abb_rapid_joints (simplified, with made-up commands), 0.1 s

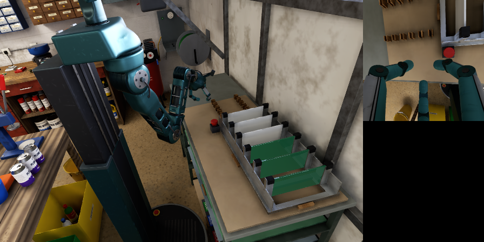R joints -55 15 138 5 -92 168, 322 347 209, 27 27 -93, -35 -87 -35, 45, tips 0 -31 153, 27 15 152, -26 15 152. Torso joints 708. Base. Camera 307 -666 766, -10 82 -57, 99 3 -14
MoveAbsJ [-55.0,14.8,137.9,5.1,-91.6,168.3], v10, fine, tool0;
g_MoveTo 44.7;
Set_thumb [0.0,-30.7,152.5];
Set_index [26.6,15.4,152.4];
Set_middle [-26.4,15.3,151.9];
Set_torso [707.8];
Set_base [0.0,0.0,0.0];

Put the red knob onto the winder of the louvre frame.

MoveAbsJ [-57.6,14.9,139.3,2.7,-88.2,168.0], v200, fine, tool0;
g_MoveTo 44.9;
Set_thumb [0.0,-30.9,152.6];
Set_index [26.1,15.2,152.5];
Set_middle [-25.9,15.1,151.9];
